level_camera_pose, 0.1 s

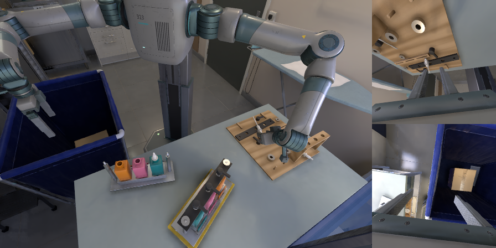R -596 559 504, 0 100 0, -46 0 89, 128. L 406 665 542, 6 72 69, -98 19 -11, 36. Base. Camera 789, 1 74 67, 100 -1 0
R351640376500600500454500589128 L602666385506572569402519489036 B500500500

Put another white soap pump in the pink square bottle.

L609674400506562578402520492036
